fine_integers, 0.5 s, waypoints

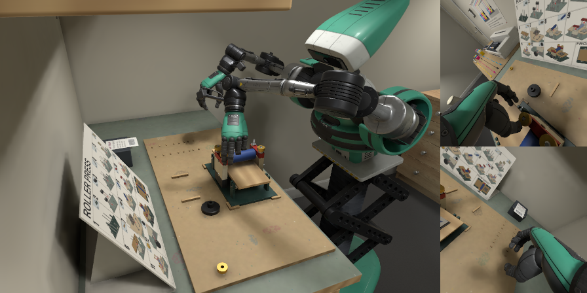R 455 -309 986, 0 0 -100, 100 -1 0, 32, tips 15 24 124, 24 71 125, 6 71 125, -10 41 66, -21 39 59. L 522 33 949, 0 0 -100, -40 -92 0, 37, tips 10 -17 125, 24 -69 126, 6 -69 125, -10 -40 66, -21 -39 59. Base. Camera 831 767 1415, -32 -82 -47, -93 36 1
45517,-30936,98580,-22267,-22144,38,3236,1471,2352,12405,2428,7091,12474,617,7086,12505,-997,4053,6571,-2137,3910,5947,52193,3267,94856,30712,-6427,-8,3735,998,-1697,12468,2382,-6932,12558,630,-6932,12526,-1000,-3996,6602,-2102,-3891,5933,0,0,0

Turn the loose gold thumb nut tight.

45636,-30892,98555,-22266,-22142,63,3232,1472,2314,12407,2424,7082,12474,555,7140,12477,-998,4051,6573,-2112,3913,5960,54356,2809,94746,30757,-6286,-14,2360,1941,-3050,12371,2369,-6872,12553,629,-6938,12523,-1006,-3986,6602,-2069,-3897,5939,12,29,9
